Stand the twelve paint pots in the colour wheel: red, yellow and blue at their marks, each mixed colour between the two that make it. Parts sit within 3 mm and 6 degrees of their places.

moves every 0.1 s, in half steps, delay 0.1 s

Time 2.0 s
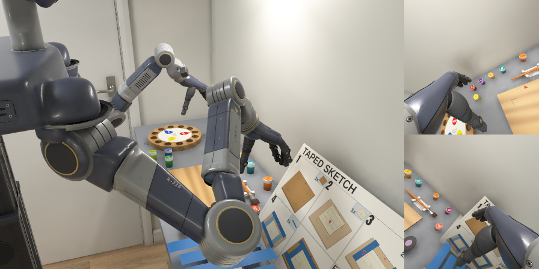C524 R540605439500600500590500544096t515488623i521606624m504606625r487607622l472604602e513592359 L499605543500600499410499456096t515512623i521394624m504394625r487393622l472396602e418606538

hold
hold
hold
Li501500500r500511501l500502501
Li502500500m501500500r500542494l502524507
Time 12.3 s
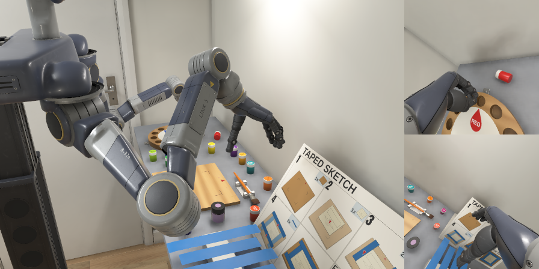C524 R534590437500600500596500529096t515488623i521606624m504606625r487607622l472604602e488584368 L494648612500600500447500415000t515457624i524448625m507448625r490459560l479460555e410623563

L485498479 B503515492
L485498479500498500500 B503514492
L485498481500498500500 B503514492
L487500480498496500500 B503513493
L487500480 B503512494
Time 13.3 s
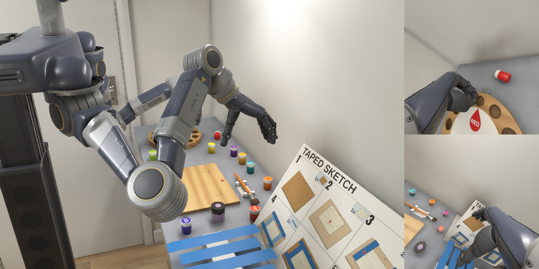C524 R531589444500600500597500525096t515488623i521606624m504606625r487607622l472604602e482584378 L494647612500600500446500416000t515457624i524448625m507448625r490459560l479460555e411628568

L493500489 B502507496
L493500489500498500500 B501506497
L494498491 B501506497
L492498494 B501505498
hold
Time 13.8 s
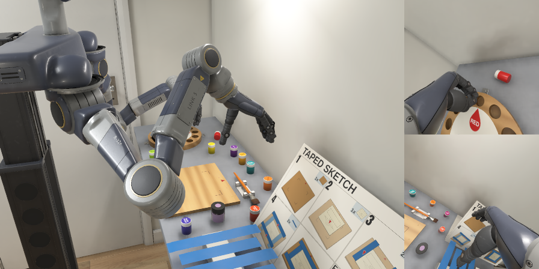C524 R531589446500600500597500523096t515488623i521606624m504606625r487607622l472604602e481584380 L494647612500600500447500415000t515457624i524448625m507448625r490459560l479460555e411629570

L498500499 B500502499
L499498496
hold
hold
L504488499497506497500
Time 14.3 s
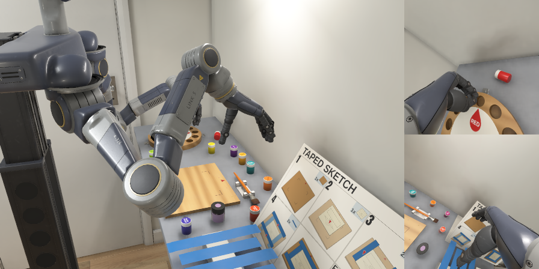C524 R531589446500600500597500523096t515488623i521606624m504606625r487607622l472604602e481584381 L494647612500600500446500416000t515457624i524448625m507448625r490459560l479460555e411629570

L510478498497514495500t500501500i500499500m500498500r500500501
L514478499494524491500t500513501i502488501m500487501r500501503l500500502
L518484500491530490500t500523501i500478500m501478501r500502504l500500503
L522488499489532488500t500524500i500479500m500483500l500500502
L524490498489534488500i499486499m499487499r500500502l500500502
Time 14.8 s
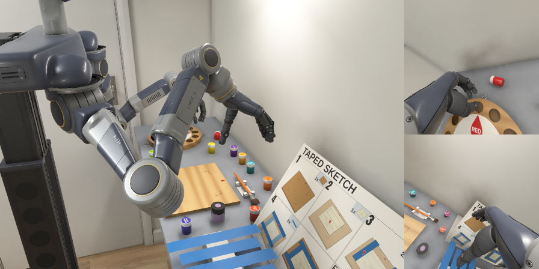C524 R531589446500600500597500523096t515488623i521606624m504606625r487607622l472604602e481584381 L498643611506600494431500427027t515473625i525432626m507431626r490460564l478460557e411628572

L522494499489534488500r500500502
L522496499487534491500t500502500i499498500l500501501
L524498498486532491500m500499500r500500501
L524498498486532491500
L526500498486534493500l501500501
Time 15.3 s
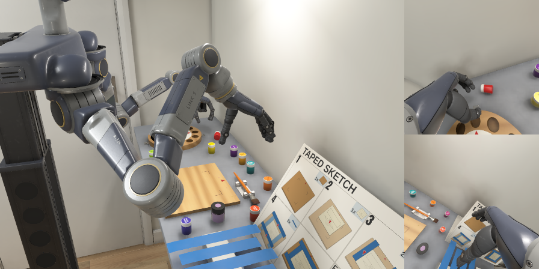C524 R531589446500600500597500523096t515488623i521606624m504606625r487607622l472604602e481584381 L506642610511597479412500453046t515484624i524423625m506423625r490460566l478461559e412624578

L526502498486534493500
L524504498484532494500
L524506498485532496500
L526508498485534497500
L526510498485534497500
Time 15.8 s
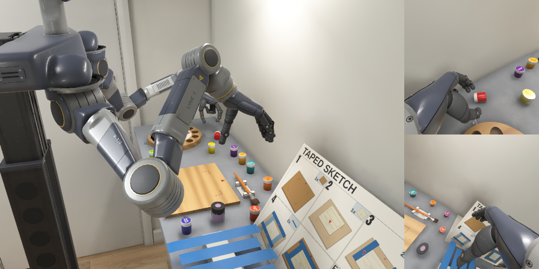C524 R531589446500600500597500523096t515488623i521606624m504606625r487607622l472604602e481584381 L513643609506592462401500483046t515484625i523423625m506423625r490460566l479461560e419617586

L526514498485532497500
L524518496487530499500
L518520498490522500500
L512522499494514499500
L504516499498508500500
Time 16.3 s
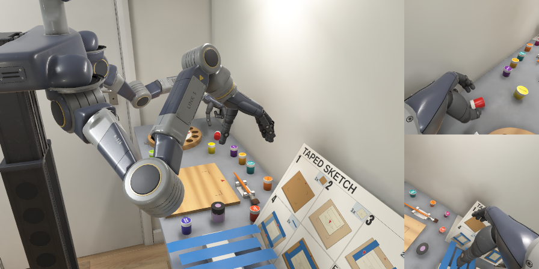C524 R531590446500600500597500523096t515488623i521606624m504606625r487607622l472604602e481584381 L520649608495587450401500511046t515484625i523423625m506423625r490460566l479461560e436603591

hold
L498498499500500500500
hold
hold
L500512498
L500528498
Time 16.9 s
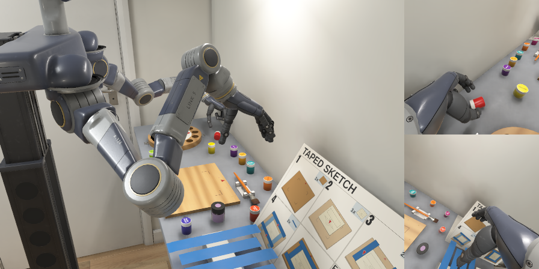C524 R530589446500600500597500523096t515488623i521606624m504606625r487607622l472604602e481584381 L520651608494587450401500512046t515484625i523423625m506423625r490460566l479461560e438602591

L500536498500502500500
L500536498t500495500i500504500m500504500
L500532498i500505500
L498528499t500495500i500505500m500505500
L498514499t500495500i500505500m500505500
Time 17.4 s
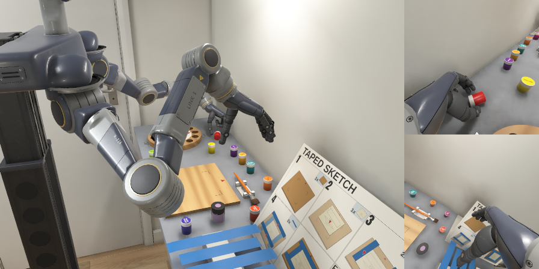C524 R531589446500600500597500523096t515488623i521606624m504606625r487607622l472604602e481584381 L520659608493586450401500513038t515480625i523427625m506426625r490460566l479461560e442601590

Lt500496500i500505500m500504500
L498498499t500495500i500505500m500504500
Lt500495500i500505500m500504500
Lt500498500i500501500m500504500
Lt500500499m500505500
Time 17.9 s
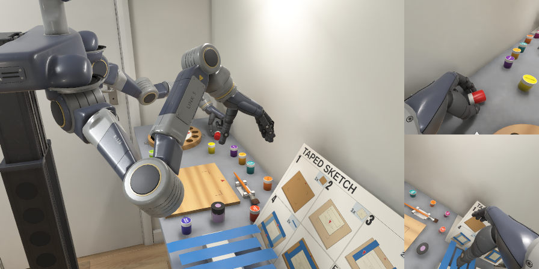C524 R530589446500600500597500523096t515488623i521606624m504606625r487607622l472604602e481584381 L520661608494586450401500513027t515475625i524433626m506433625r490460566l479461560e443601590

Lt500495499i500503499m500501500
L498494499t501489498i500506499m500502499r500499498l500500498
L498476499t501483496i499508498m500504498r500500497
L495454497i499509498m500506497r500500497l500500497
L495438497504500499500m500507497r500500497e470506513
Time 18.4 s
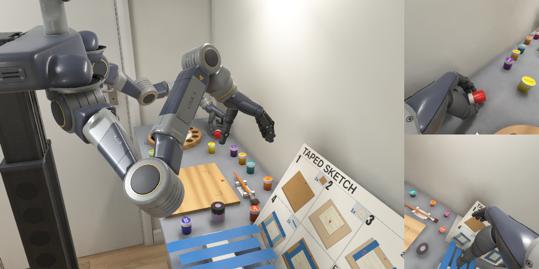C524 R531590446500600500597500523096t515488623i521606624m504606625r487607622l472604602e481584381 L520656608494587450401500513024t515473624i524433626m506433625r490460564l479461558e440602590

L497436497508500498500t502485496r500500497l501500498
L499450494518500498500r500500497l501499498
L496470491530500497500r500500497l501499498
L495482489536500495500r500500497l500500498
L495484489537500493500l500500498
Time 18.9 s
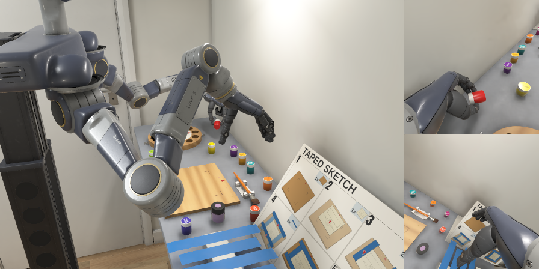C524 R531589446500600500597500523096t515488623i521606624m504606625r487607622l472604602e481584381 L520645608496595470401500512024t515473624i524434626m506434625r491460559l479460554e430607591

L497488488537500493500r499499498l500500498
L498492490536500495500
L496494491536500495500
L496496491538500495500t503485496r500499499l500499499
L495498489538502495500
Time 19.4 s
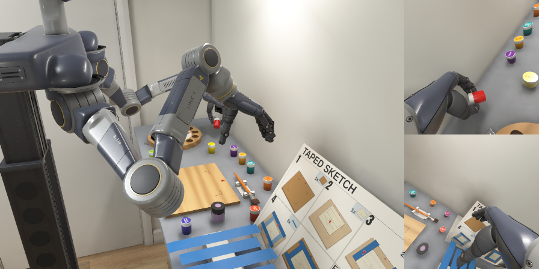C524 R531589446500600500597500523096t515488623i521606624m504606625r487607622l472604602e481584381 L519644607501600501401500512024t515473624i524434626m506434625r490459557l479460552e424613589

L496498491538500495500e481514490
L496498491538500495500i498509497r500498499
L496500491538500495500
L497502488538500495500
L498504490538500495500
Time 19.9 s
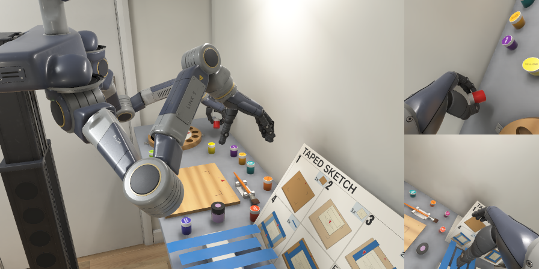C524 R531589446500600500597500523096t515488623i521606624m504606625r487607622l472604602e481584381 L519644606505593536401501512024t516473624i524434625m506434625r490457556l478459551e418618585

L496506491538500497500
L496506491538500497500
L496506491538500495500
L494508493538500495500e485522471
L496512493538500495500
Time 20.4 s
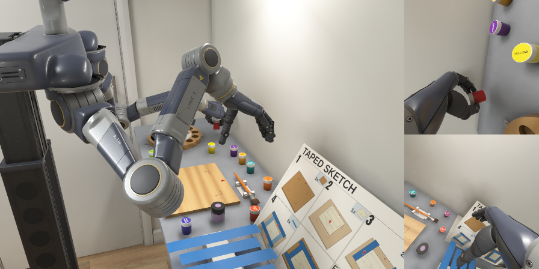C524 R531590446500600500597500523096t515488623i521606624m504606625r487607622l472604602e481584381 L519645605509572569401500512024t516473624i524434625m506434625r490457556l478459551e413626575

L497516495536500495500
L497528495534500496500
L497538495528500495500
L497544495516500498500
L498542499
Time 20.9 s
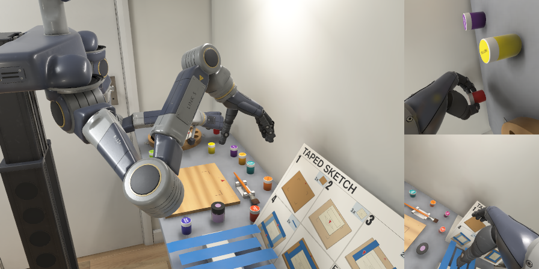C524 R531589446500600500597500523096t515488623i521606624m504606625r487607622l472604602e481584381 L518651604511552585401500512024t516473624i524434625m506434625r490457556l478459551e410631566

L498526500502500500500
hold
hold
hold
L498506500
L498510500
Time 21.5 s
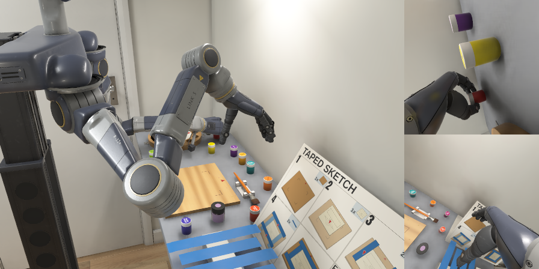C524 R531589446500600500597500523096t515488623i521606624m504606625r487607622l472604602e481584381 L518656604511550586401500512024t516473624i524434625m506434625r490457556l478459551e409632563

L498510500
L498508500t501485496i499509498
hold
hold
hold
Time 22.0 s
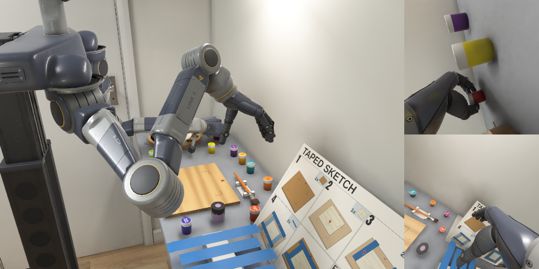C524 R530589446500600500597500523096t515488623i521606624m504606625r487607622l472604602e481584381 L518658604511550586401500512024t515473624i524434625m506434625r490457556l478459551e409632563

Lt501489497i499507498m500505498
Lt501496499i500502499m500502499
Lt500501500i500499500m500499500
Lt500502500i500498500m500498500
Lt500503500i500496500m500496500
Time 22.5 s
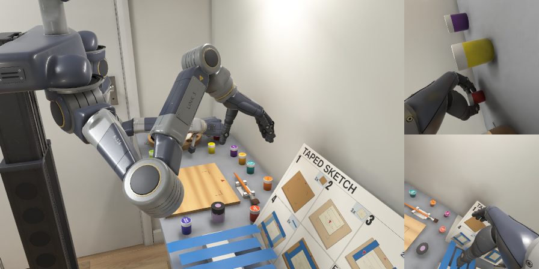C524 R531590446500600500597500523096t515488623i521606624m504606625r487607622l472604602e481584381 L518658604511550586401500512027t514475624i524433625m506433625r490457556l478459551e409632563

Lt501503500i500496500m500496500
Lt501506500i500493500m500493500r500502504l500501502
Lr500501504l500502505
Lr500502507l500501504
hold
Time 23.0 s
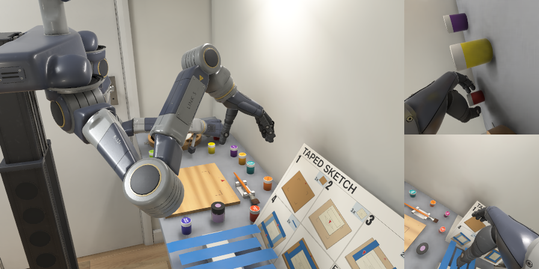C524 R531589446500600500597500523096t515488623i521606624m504606625r487607622l472604602e481584381 L518659604511550586401500512041t515481624i524425625m506425625r490459560l478460555e409632563

L498496500r500501505l501500502
L498478500r500500502
L498460500r500500502l500500502e502492518
L496452501l500500502e503490522
L498456500
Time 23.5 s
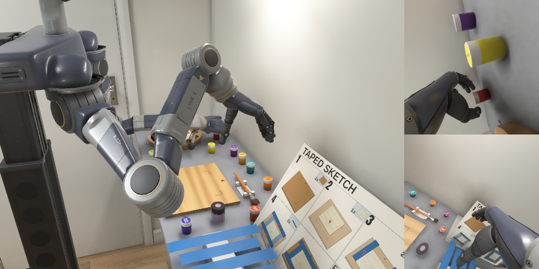C524 R531589446500600500597500523096t515488623i521606624m504606625r487607622l472604602e481584381 L518653604511550586401500512043t515482624i524424625m506424625r490460566l478460558e409632564

L498474500
Ll500501501
hold
hold
hold
L498490500494496499500
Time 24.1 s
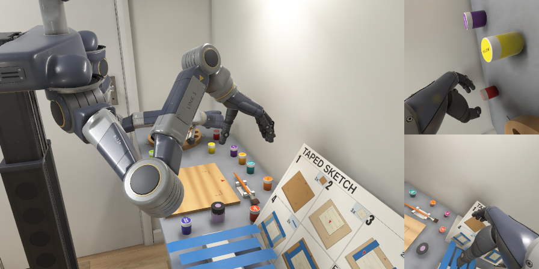C524 R531590446500600500597500523096t515488623i521606624m504606625r487607622l472604602e481584381 L518649604511550586401500512043t515482624i524424625m506424625r490460566l478461560e410631566

L499484502486492501500
L500482502478490501500
L501484504471486501500
L501486504467484502500
L499490504467484500500
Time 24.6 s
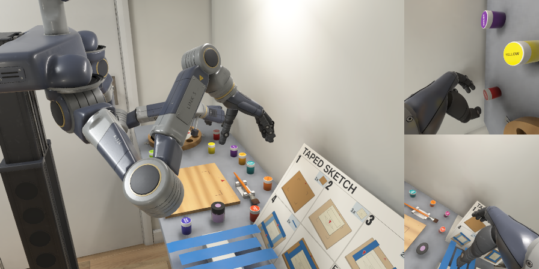C524 R531590446500600500597500523096t515488623i521606624m504606625r487607622l472604602e481584381 L518645604501568574400500501043t515482624i524424625m506424625r490460566l478461560e416627572

L499492504467484500500
L499492504467484498500
L499492506468484497500
L499494504470484497500
L499496504474486496500
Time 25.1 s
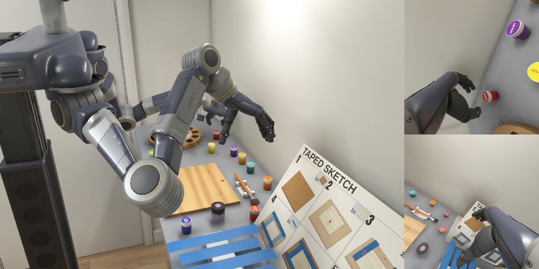C524 R531589446500600500597500523096t515488623i521606624m504606625r487607622l472604602e481584381 L518645605494585552401500487043t515482624i524424625m506424625r490460566l478461560e421624575

L499498504476488495500
L499496504474488494500
L497498505469486493500e507492511
L497500505469484493500
L498500507469484491500
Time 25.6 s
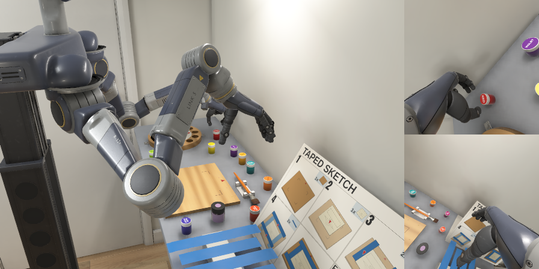C524 R531590446500600500597500523096t515488623i521606624m504606625r487607622l472604602e481584381 L518645605493596527403500475043t515482624i524424625m506424625r490460566l478461560e424623577

L498504507469484489500
L496506507471484491500
L495508503477488491500
L497508503486492493500
L498506500493496498500
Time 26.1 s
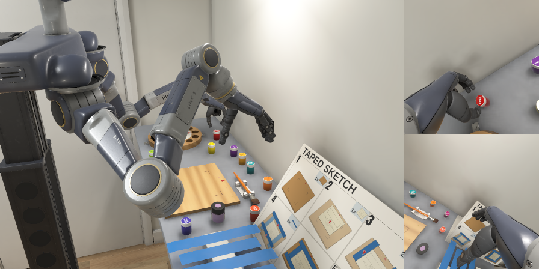C524 R531589446500600500597500523096t515488623i521606624m504606625r487607622l472604602e481584381 L518647605499600502407500462043t515482624i524424625m506424625r490460566l478461560e424623577

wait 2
L498498500
L498500500
L498510500
L498522499
L498530499
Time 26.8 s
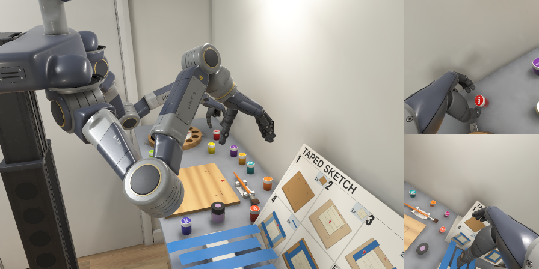C524 R531589446500600500597500523096t515488623i521606624m504606625r487607622l472604602e481584381 L518648605500600500408500461043t515482624i524424625m506424625r490460566l478461560e424623576

L498532500t500496500i500504500m500503500
L498526500t500495500i500505500m500504500
L498516499t500495500i500505500m500504500
L498508499t500496500i500505500m500504500
Lt500496500i500505500m500504500
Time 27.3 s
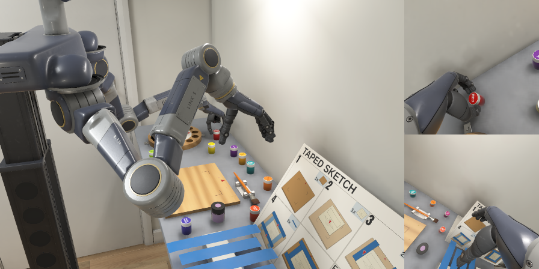C524 R531589446500600500597500523096t515488623i521606624m504606625r487607622l472604602e481584381 L518656605500600500408500461033t516477624i524430625m506429625r490460566l478461560e422625574

L498498500t499496500i500505500m500504501
Lt499496500i500505500m500504501
Lt500501500i500501500m500505500
Li500499500m500506500
L498494500t501494499i500503499m500502499
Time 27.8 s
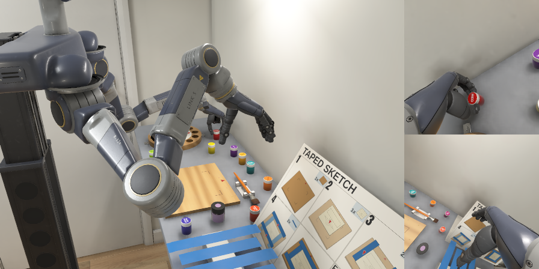C524 R531589446500600500597500523096t515488623i521606624m504606625r487607622l472604602e481584381 L518656605500600500408500461026t515475625i524434626m506434626r490460566l478461560e422625574

L494474501t501487497i499506498m500502498r500500498l501499498
L484452504500496498500i499505499r500500497
L456442513500490498500i499505499m500504498r500500497l501499497e481498509
L426446524500486500500t500489498i499506499r500500497
L407470531500482500500t500489497i499507498m500506498r500500497l500500498
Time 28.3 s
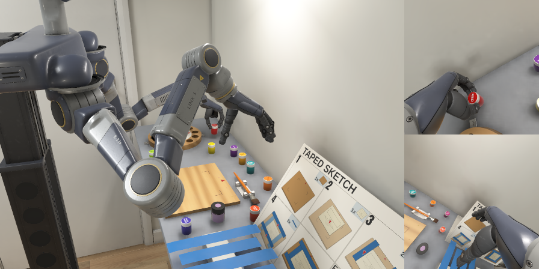C524 R531590446500600500597500523096t515488623i521606624m504606625r487607622l472604602e481584381 L514647607501600500409501458024t515473624i524434626m506434625r490460564l479460557e421625575

L405494531500482500500t501487497i499508498r500500497l500500498
L427516522499486502500t501485497i499508498m499507498r500500497l500500498
L456528513499492502500t501485496r500500497l500499498
L481522507500496502500l500499498
Lr500499498l500499498
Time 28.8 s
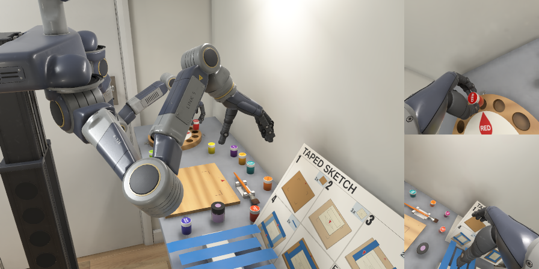C524 R530589446500600500597500523096t515488623i521606624m504606625r487607622l472604602e481584381 L494647613501600500416500446023t514473624i524435626m506435625r491460559l479460554e411630567

hold
L498498499
Lr499499499l500499499
L497500497
L499502496
L499504496r500498499
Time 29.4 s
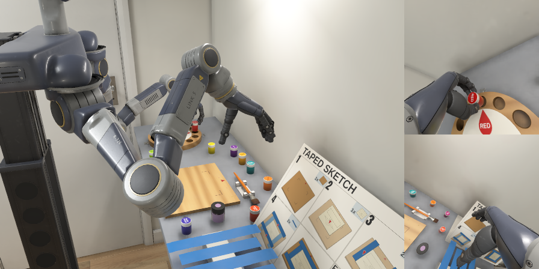C524 R531589446500600500597500523096t515488623i521606624m504606625r487607622l472604602e481584381 L494648613500600500416500446023t514473624i524435626m506435625r490458556l478458551e410631566

L500506498
L498512500
L498518500
L498520500
L496520499
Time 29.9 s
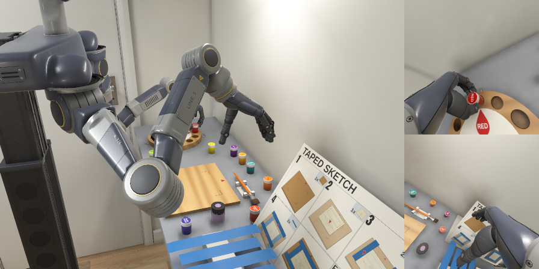C524 R531589446500600500597500523096t515488623i521606624m504606625r487607622l472604602e481584381 L494651613500600500416500446023t514473624i524435626m506435626r490457556l478458551e410631565

L498514499
L498504500
hold
hold
Lt501489497i499507498m500505498
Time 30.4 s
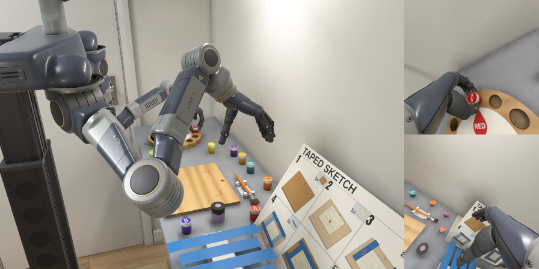C524 R530589446500600500597500523096t515488623i521606624m504606625r487607622l472604602e481584381 L494654613500600500416500446023t514473624i524435626m506435626r490457556l478458551e410632563

L498500500500502500500t500496499i500502499m500502499
Lt500501500i500499500m500499500
L498496499t500502500i500497500m500498500
L500476498t500503500i500496500m500497500
L502454491500498500500t500504500i500496500m500496500
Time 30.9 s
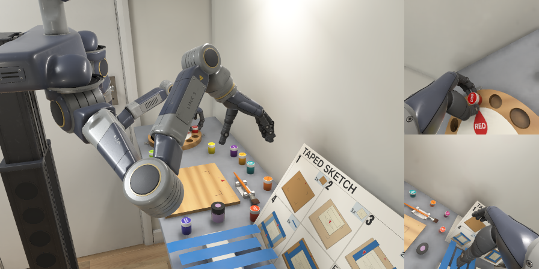C524 R531590446500600500597500523096t515488623i521606624m504606625r487607622l472604602e481584381 L494653613500600500416500446027t514475624i524433625m506433626r490457556l478458551e410632564

L511442469t501507500i500492500m500492500r500502504l501502503e510490524
L523444441l500501503
L534456418t501503500r500502506l500501504
L539472406m501499500l500501502
L542488401r500500504l500500502
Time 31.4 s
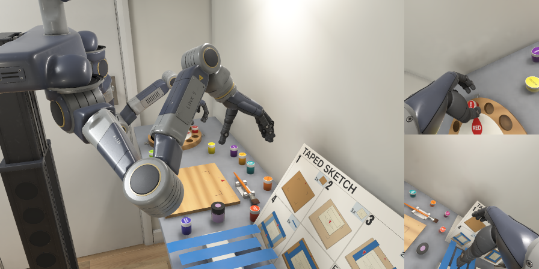C524 R530589446500600500597500523096t515488623i521606624m504606625r487607622l472604602e481584381 L500640599500600500416500446043t515482624i524424625m506424626r490459561l478459555e415630567

L542500399r500500502l500500502
L538514402500500498500r500500502e522502489
L535526413r500500502l500500502
L524534439
L512534466
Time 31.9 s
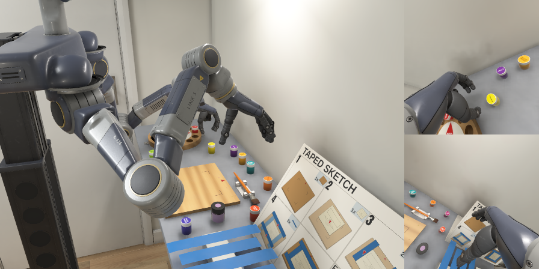C524 R531590446500600500597500523096t515488623i521606624m504606625r487607622l472604602e481584381 L510642576500600501416501445043t515482624i524424625m507424626r490459565l478460558e420631564

L503522487l501501501
hold
hold
hold
hold
hold
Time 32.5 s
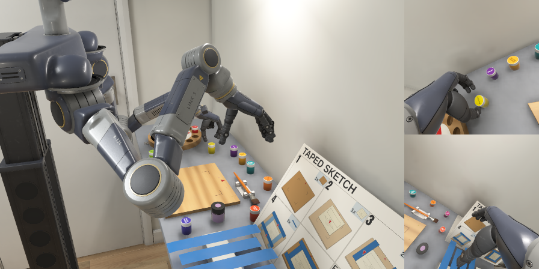C524 R531590446500600500597500523096t515488623i521606624m504606625r487607622l472604602e481584381 L512647571500600500416501445043t515482624i524424625m507424626r490459566l479461559e420632561

L499498502
hold
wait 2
L498512500
L496524501
L496532501
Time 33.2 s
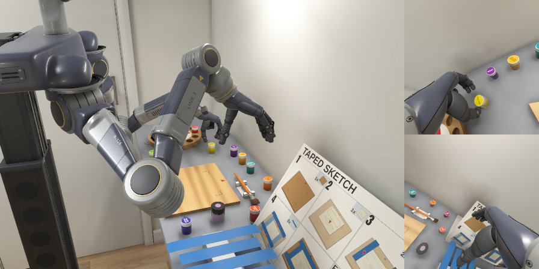C524 R531590446500600500597500523096t515488623i521606624m504606625r487607622l472604602e481584381 L512649571500600501416501445043t515482624i524424625m507424626r490459566l479461559e419632561

L498532500t500496500i499504500m500505500
L498524500t500495500i499505500
L498516499t500495500i500505500m500506500
L498508499t500496500i500505500m500506500
L498502500t500496500i500505500m500506500
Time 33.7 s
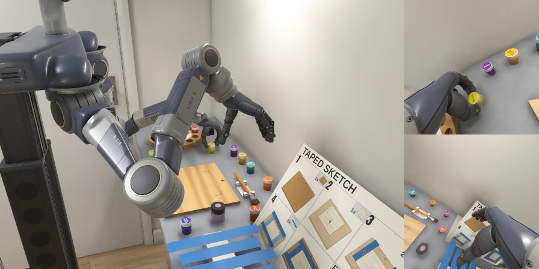C524 R531590446500600500597500523096t515488623i521606624m504606625r487607622l472604602e481584381 L512656571500600500416500445030t515477624i524430625m507432626r490459566l479461559e416634557

Lt500496500i500505500m500506500
Lt500499500i500505500m500506500
Lt500499500i500501500m500502499
Lt500492498i500502499m500503498r500500499
L498496500t501486496i499504498m499504497r500500497l500500497
